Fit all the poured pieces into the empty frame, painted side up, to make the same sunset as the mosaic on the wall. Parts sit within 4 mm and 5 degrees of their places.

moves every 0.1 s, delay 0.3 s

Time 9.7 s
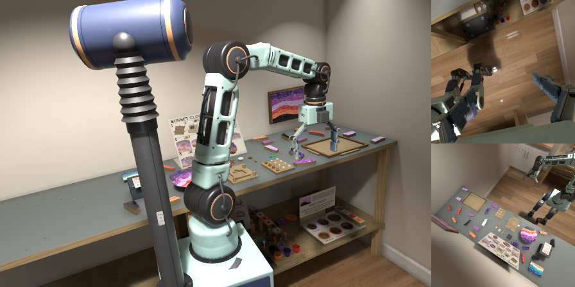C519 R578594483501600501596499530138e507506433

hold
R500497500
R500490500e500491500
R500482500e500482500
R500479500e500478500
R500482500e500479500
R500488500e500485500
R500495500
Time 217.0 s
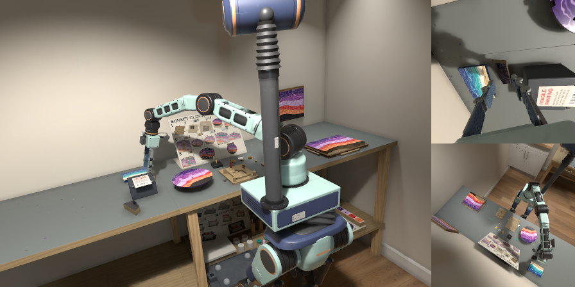C519 R394636592471596503550518415045e488555543

hold
hold
hold
hold
R500505501
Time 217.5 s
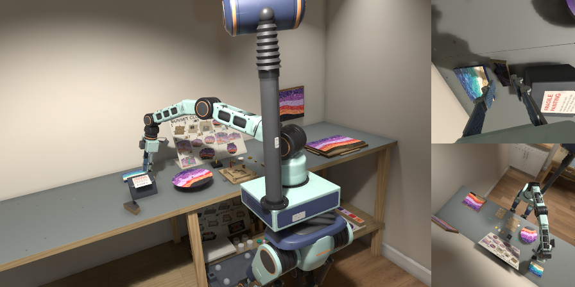C519 R393640592470595504550519415045e487557543

R501511502500500501500
R501514502
R500513501
R500510500
R500506500
hold
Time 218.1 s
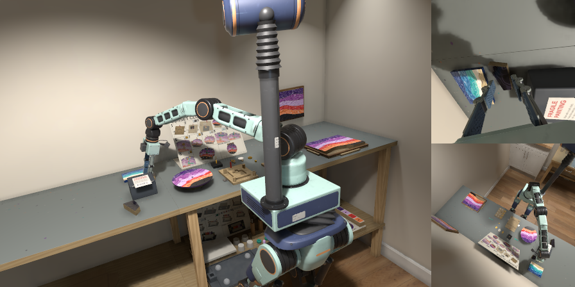C519 R393644593469595504550520415045e487558544

R500500500
R500500500500500500460
R500500500500500500460
R500500500500500500460
R500500500500500500462
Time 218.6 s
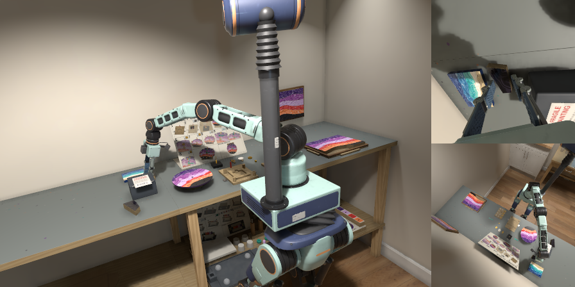C519 R393647593469595504550520415045e487560544

hold
hold
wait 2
R500494500
R501486500
R504470500
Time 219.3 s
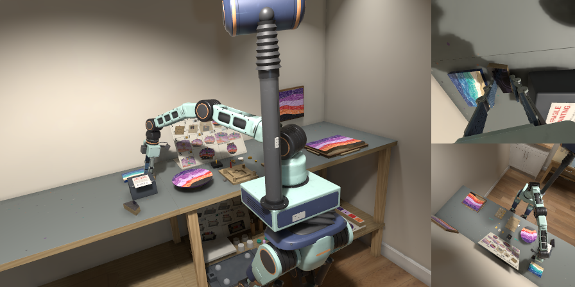C519 R393647593469595504550520415037e487560544

R510459501
R527460502e524457502
R545470503
R557483504499500500500
R561494504
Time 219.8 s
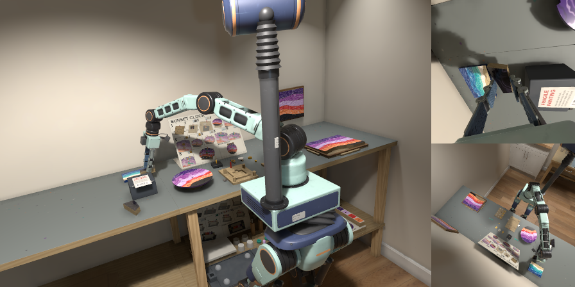C519 R396633593469595504550520415037e489552543

R562501504499501499500
R561501504
R562500504
R561500505
R562500505499501499500e538481499
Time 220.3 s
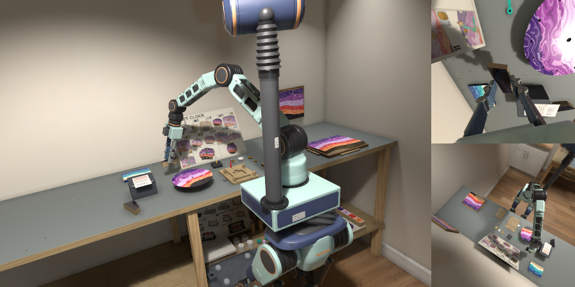C519 R428627597468595505548520415037e511527544

R562500505
R561500505
R560500504
R561500505
R562500505499501500500
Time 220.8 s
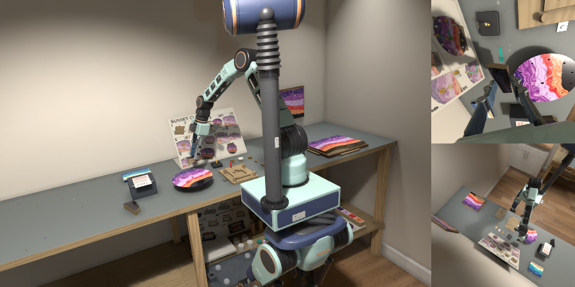C519 R461627601469595505548520414037e532514543

R561500505
R561500505500501499500
R560500505
R561500505e528497494
R562500505499501500500
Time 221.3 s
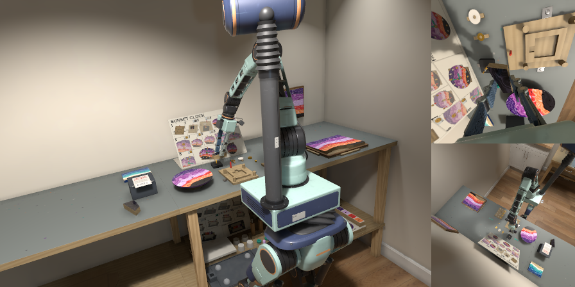C519 R495627605468595504547520414037e549508540

R560500505
R560500505500501499500
R560500505500501499500
R562500505
R562501506500501500500
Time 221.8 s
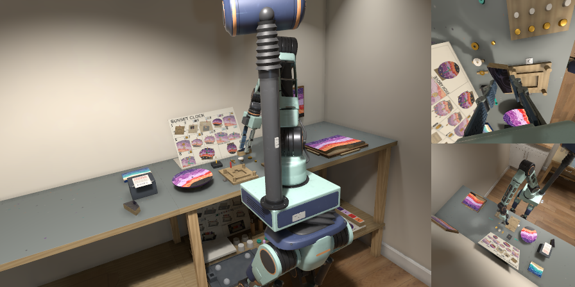C519 R525627608468595505546519413037e564507537

R561501506
R561500505e526509501
R560500505e526510502
R561500506500501499500e525512503
R562500506
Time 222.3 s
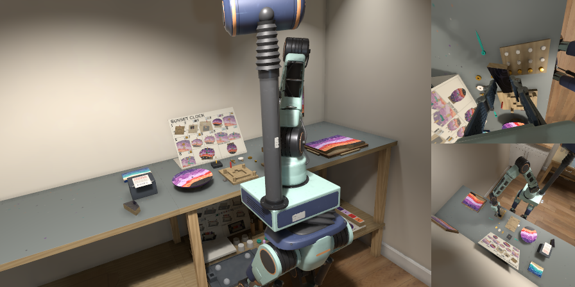C519 R561627612469595505544519413037e576509537

R560500505500501500500
R560500505
R562501505
R561501506
R561500506500501499500
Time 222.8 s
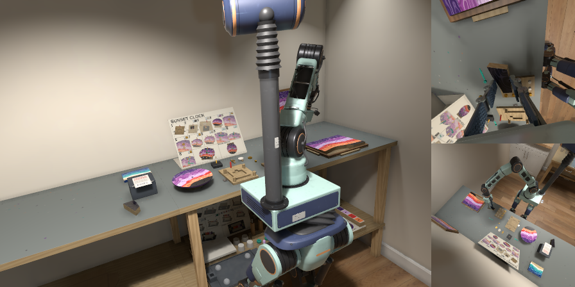C519 R591627615469595505543519412037e590516539

R562500506
R561502505501501500500
R558509505501501500500
R553517505
R534522504
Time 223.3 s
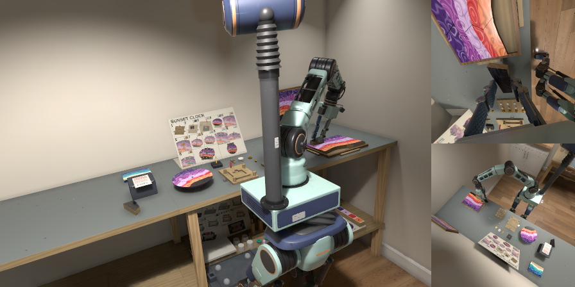C519 R628627620469595505543519412037e604531544

R515523502
R504515501
R501506501
hold
hold
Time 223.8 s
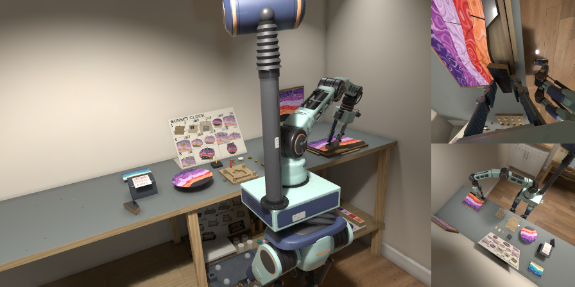C519 R647637621469595506542519411037e615552550

R500500500
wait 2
R500501500
R500504500501501500500
R500505499
R500505499
R500505500
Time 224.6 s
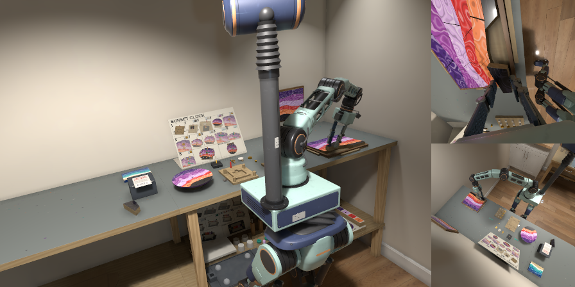C519 R647637622469595506542519411037e615553550

R499506500
R500506500
R500506500
R500506500
R500505500
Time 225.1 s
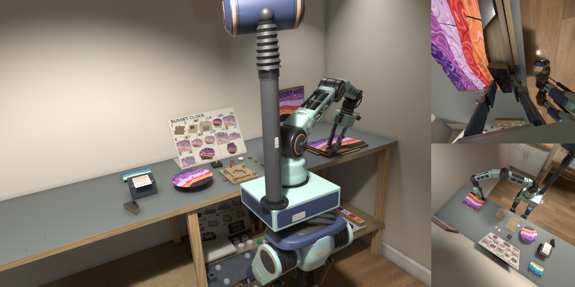C519 R647641621469595507541520411037e615553550

R500505500
R500505500
R499504499
hold
R499500500
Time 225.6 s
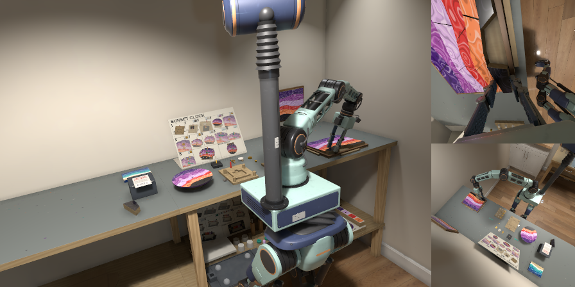C519 R647644622469595507541520411037e616554550

R499501500
hold
hold
hold
hold
hold
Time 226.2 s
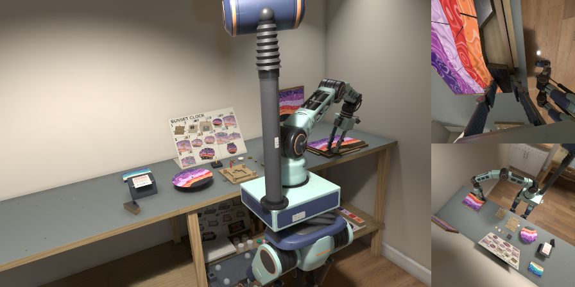C519 R646645621470595507541520411037e616554550

hold
R499501500500500500510
R499501500500500500509
hold
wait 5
R501495500
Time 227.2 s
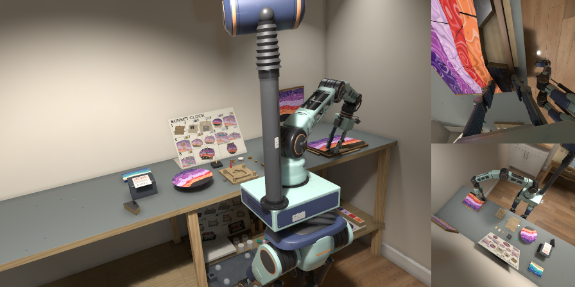C519 R646645621469595507541520411046e616554550

R499486499
R494471497501498500500
R485461495501496499513e492465487
R467468489501494498500e484451481
R450481483502493498500e475443479
R441492479502492498500e470447478
R441497478502491497500e471457480
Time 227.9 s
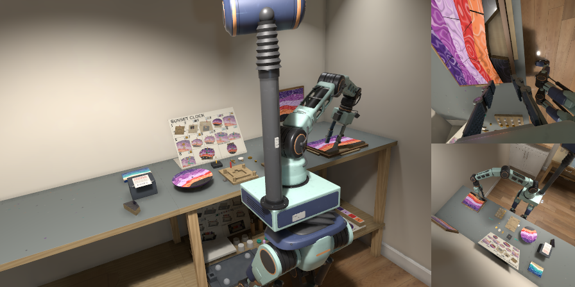C519 R645637620470595508543521412046e614545547

R441501478501491497500
R442500478501491498500
R440500478501490498500
R442501479501489497500
R441501479502489497500
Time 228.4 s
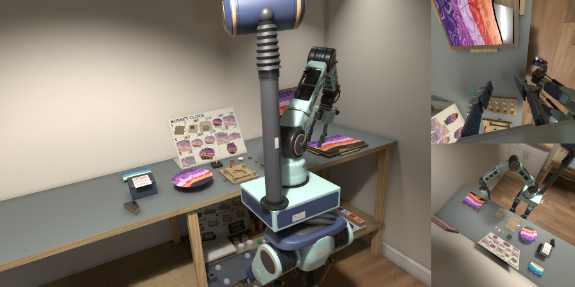C519 R615629609475596508557521421059e599519535

R440500479502489498500
R443500479501489497500
R443501479501488497500
R442500479501488497500e476488487
R442500479501488497500
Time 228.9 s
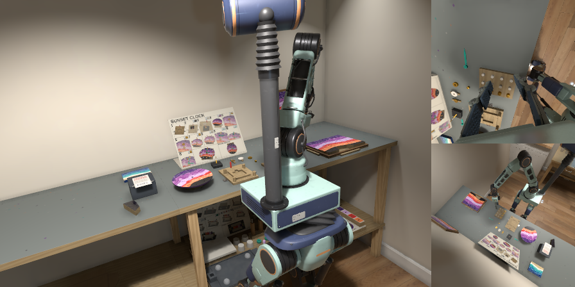C519 R586630598478597507571521433059e582505526

R442500479501488497500
R442500479501488497500
R441500479502487497500
R443500480502487497500
R443500480501488497500
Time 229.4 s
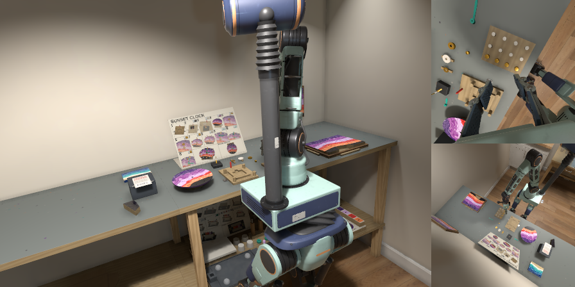C519 R551630584484599506587517453059e568499519

R442501480500487497500
R442501480500487497500
R442501480500487497500
R442500479501487497500e483504512
R442500480501488497500e482506515
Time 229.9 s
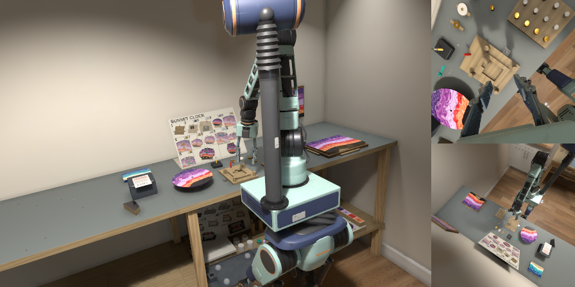C519 R520630572490599506596511475059e555497515

R443500480500488497500e477509517
R442501480500488497500
R442501480500488498500
R441501480499487498500
R443500481499488497500
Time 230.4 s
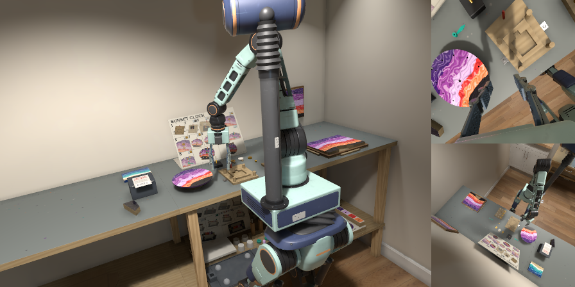C519 R488630560496600505600504499059e544499522

R441500480500489497500
R442501480500489498500
R441501479499489498500e461525511
R442501480499489498500e460528508
R441500480499490498500e457530503
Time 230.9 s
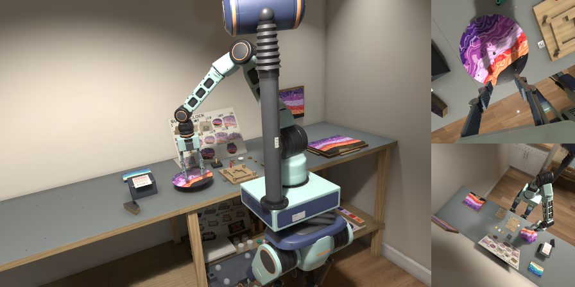C519 R457630548502600505598497521059e525508529

R440500480500490498500e456533498
R441501480500491499500
R441501480499491499500
R442501480499492499500
R448506483500493499500
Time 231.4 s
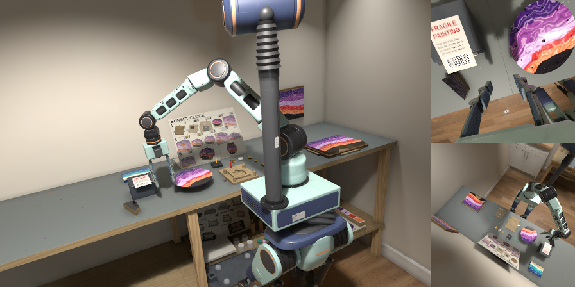C519 R425631536507600504591492540059e501524532

R454510485500494500500
R464515489500496501500
R478520494500497501500
R490520498
R497511501
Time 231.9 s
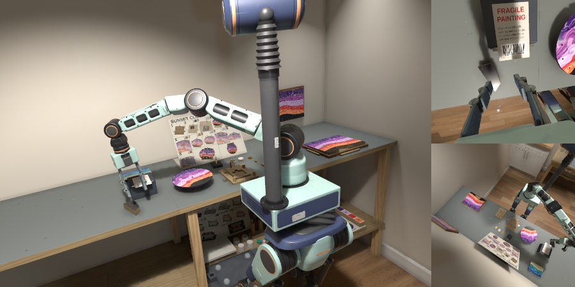C519 R397633524510599503584489553059e477550520

R499503501
R499500501
hold
hold
hold
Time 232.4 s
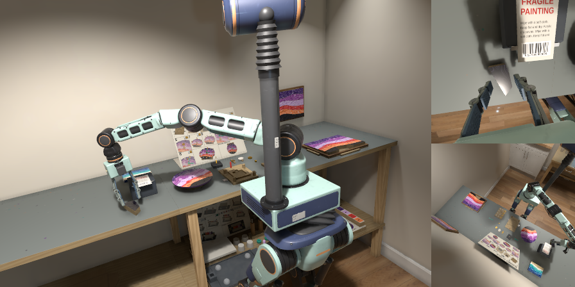C519 R391641522510599504583490555059e472560516

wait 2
R500505501
R500511501
R501514501501501499500
R501512500
R500509500
R499505500
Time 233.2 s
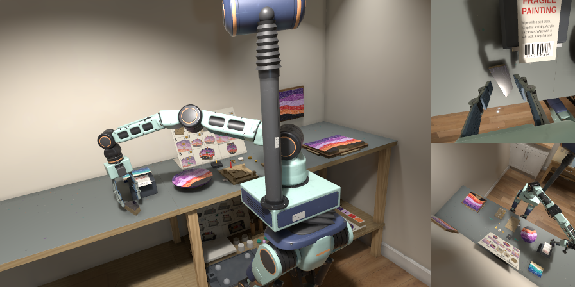C519 R391642523509600504583490555059e472561516

R499502500
hold
R500500500500500500460
R500500500500500500460
R500500500500500500460
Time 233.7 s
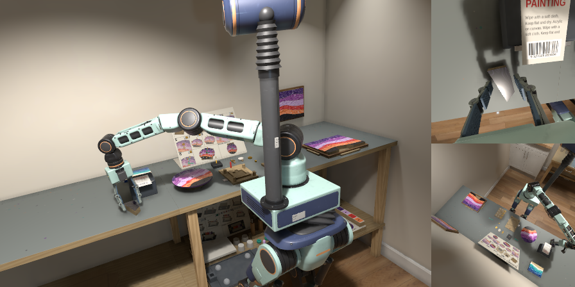C519 R391647523510599505583489554059e471563516

R500500500500500500460
R500500500500500500490
R500500500500500500490
R500500500500500500490
hold
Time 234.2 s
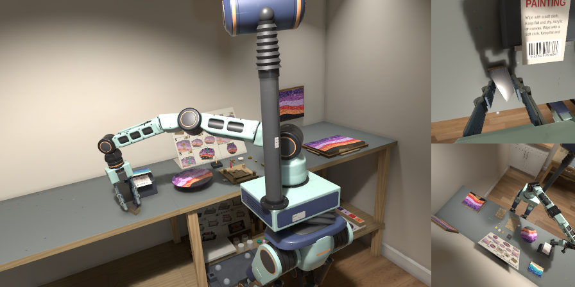C519 R391647523510599505583489554043e471563516

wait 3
R500494500
R500486500
R501468501500499500500
R504454501500497500500
R515448505499496501500e518461513
R530454510499495500500e531449523
R544469517499495500500e541445528
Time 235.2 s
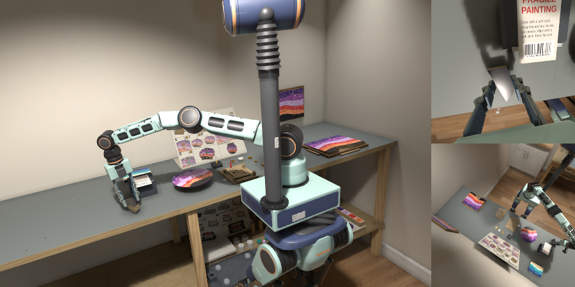C519 R391640523510599505583489555043e472560515

R554486519499495499500e547448527
R559497520499495499500e548456523
R560499520499494499500e549461518
R561500521500494499500e548466513
R560500520500494499500
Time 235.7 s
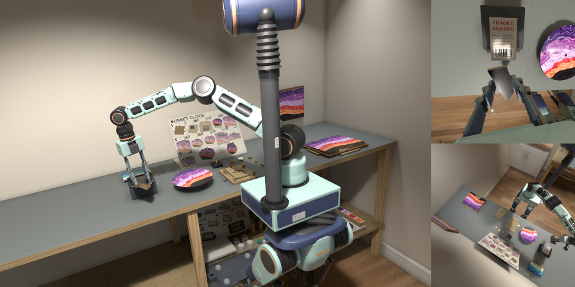C519 R406621529508600505578490561043e489533527

R561501521499493499500
R561500521499493499500
R560500521499493499500
R559500520499493499500
R560500521500493499500e542482490
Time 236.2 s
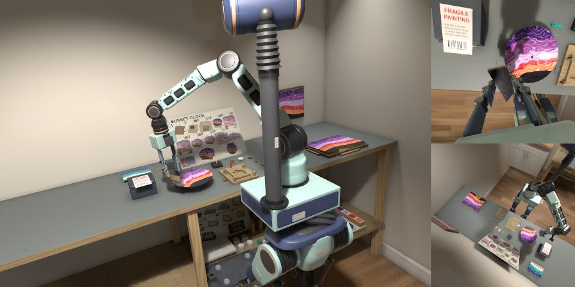C519 R441621542507600506570491571043e516514533

R560499521500493500500
R559499521500492500500
R560500521500492499500
R559500520500492499500
R559500521500492499500
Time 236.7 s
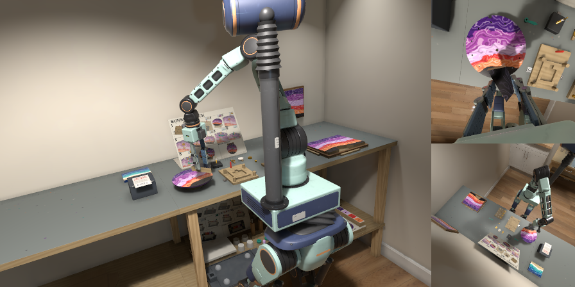C519 R470621553506600506561491579043e539503528

R561500521500492499500
R560500521500492499500
R558499521500492499500
R560499521500492499500
R559500521500492500500e516499496
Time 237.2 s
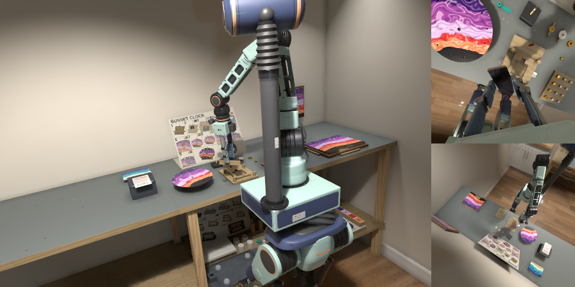C519 R506621567505600507547492588043e553497516

R559500521500491500500e518501500
R559500522500491499500e518502502
R559499521501492499500e519503504
R559500521501492499500
R559500521501492499500
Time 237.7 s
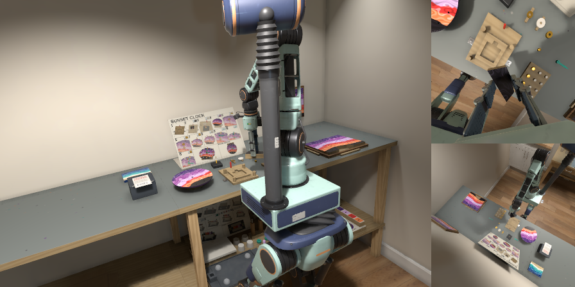C519 R534621578503600507535492593043e562496512

R559500522501492499500
R559499522501492499500
R559500522500492499500
R559500521500493500500
R559500521501493500500e535518509
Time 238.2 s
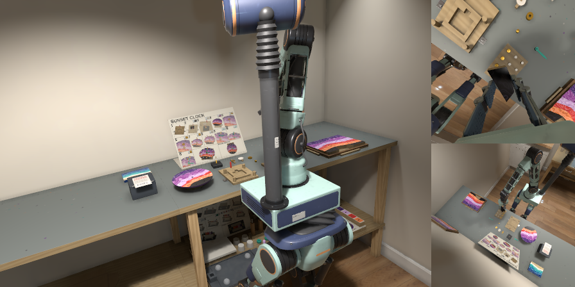C519 R570621592502600509518491598043e574499516

R559500521501493499500e535520508
R560500522501493499500
R560500523501494499500
R559500521501494499500
R560500522501494499500
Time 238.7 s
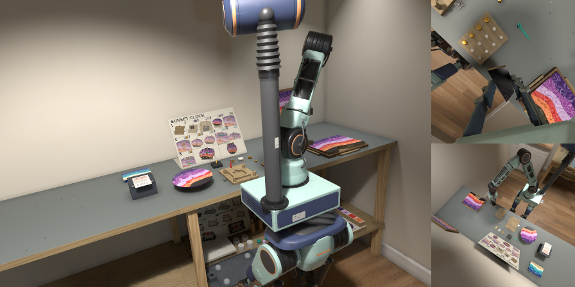C519 R602621605501600509504491600043e593508522

R560500522501494499500
R559500522501494499500
R559501522502494499500
R558505522502495499500
R550520519501496499500
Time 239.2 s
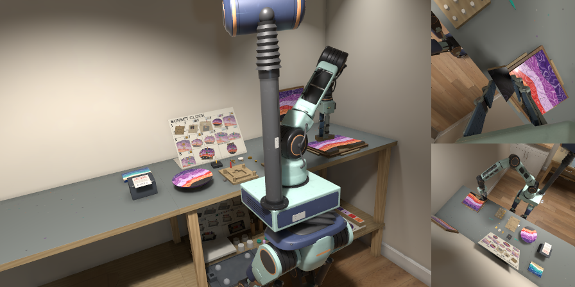C519 R635621617500600509492491599043e609524531

R539535515501496499500
R522538510
R509531505501499498500
R501518502
R499508501
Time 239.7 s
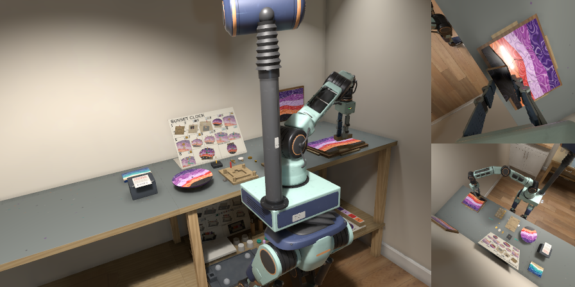C519 R662629628499599510483490598043e619551545

hold
hold
hold
hold
hold
hold
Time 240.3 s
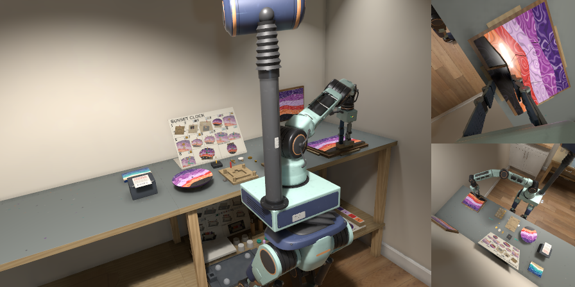C519 R665638629500599511482489598043e620556547

hold
R500500500500500501500
hold
R500503500
R500505500
R500506500
R500505501500499500500
R499504502
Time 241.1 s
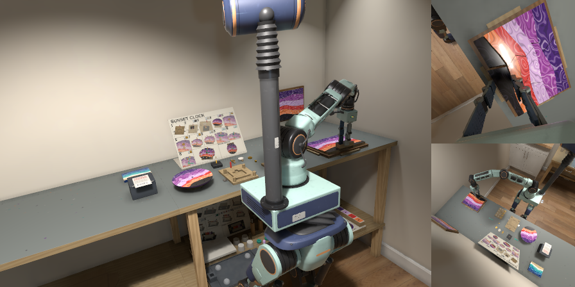C519 R665639629499599511482489598043e620557547

R498504502500499500500
R499505501
R500506500
R500506500
R500504500
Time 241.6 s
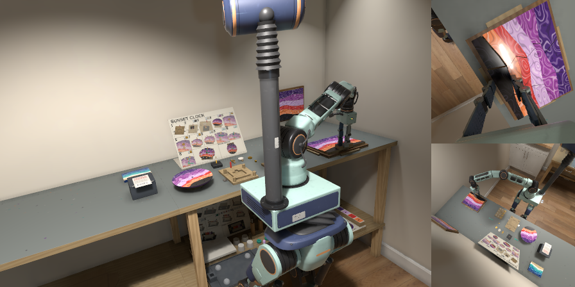C519 R664642630499599511480489597043e620559548

hold
R500501500
hold
R500501500
hold
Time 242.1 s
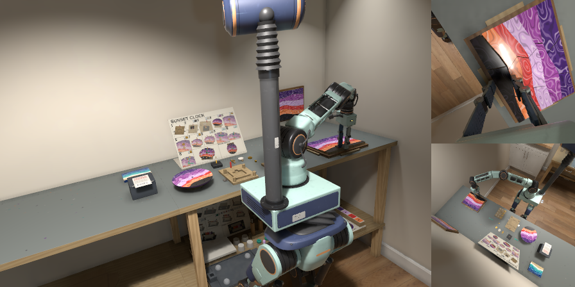C519 R664644630499599511480489597043e620560548

hold
R500500500500500500510
R500500500500500500509
hold
hold
hold
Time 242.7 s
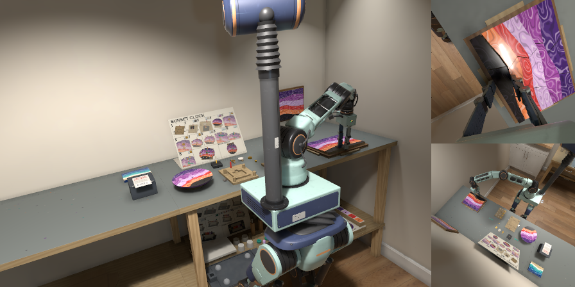C519 R664644630499599511480489597043e620560548

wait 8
R500494500
R500486500
R499473499499500500500
R497462496498500500540
R492455489496500500540
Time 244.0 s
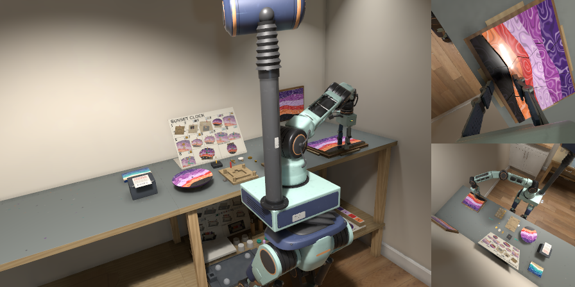C519 R664644630499599511480489597052e620560548

R486455483495500500540e495469489
R482458477494500500540e495465483
R480465475495500500540
R483475479496500500540
R488483486497500500534
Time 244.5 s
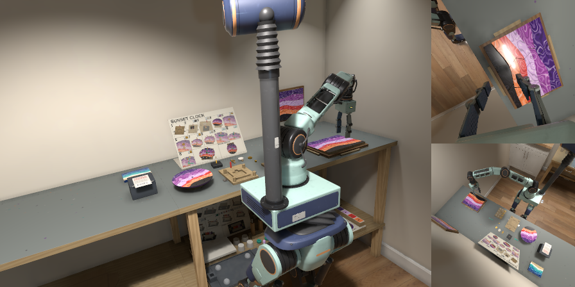C519 R661624625500600506480494598076e617548545

R494492493
R497497497
R499499499500500501500
hold
hold
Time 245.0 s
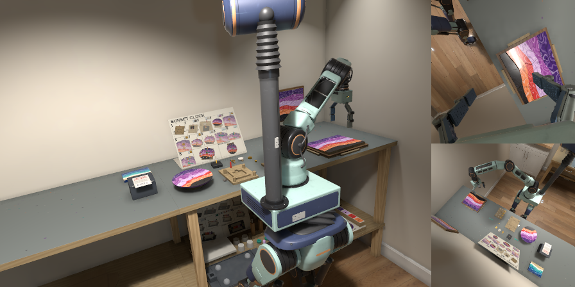C519 R654611616501600500480500598138e614534537

hold
hold
R498507504501504500460
R495515509502511501460
R491523513503525503460
